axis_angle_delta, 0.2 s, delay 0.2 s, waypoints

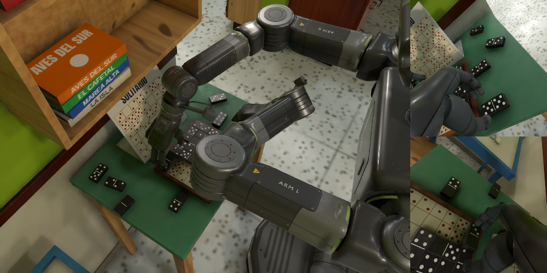R 561 30 53, -4 -13 -99, 29 95 -14, 64, tips 15 7 124, 24 86 126, 7 86 126, -10 42 59, -22 41 53. L 370 -127 48, 0 1 -100, -99 16 1, 36, tips 15 -21 124, 24 -72 125, 6 -72 125, -10 -40 66, -21 -39 59. Base. Camera 301 473 877, 19 -53 -83, -94 -34 0

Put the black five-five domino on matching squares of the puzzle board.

right position: -4.4 -9.8 0.5; rotation: 0.10 -0.05 -0.99 25.0; gripper: 6.5; thumb: 0.0 0.0 0.0; index: 0.0 0.0 0.0; middle: 0.0 0.1 0.0; ring: 0.0 -0.1 0.6; little: 0.0 -0.1 0.5
left position: 0.0 -1.2 -0.7; rotation: -0.38 -0.18 -0.91 1.0; thumb: 0.0 0.0 0.0; index: 0.0 0.0 0.0; middle: 0.0 0.0 0.0; ring: 0.0 0.0 -0.1; little: 0.0 0.0 0.0
base: 0.0 0.0 0.0
